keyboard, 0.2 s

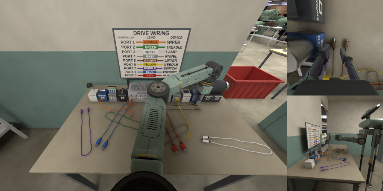R 376 486 527, 0 100 5, 6 5 -100, 30. Base. Head 0 40. Camera 543, 0 64 77, 100 0 0

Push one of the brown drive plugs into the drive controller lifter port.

> a1 f18 w3 i1 e3 l1 x8
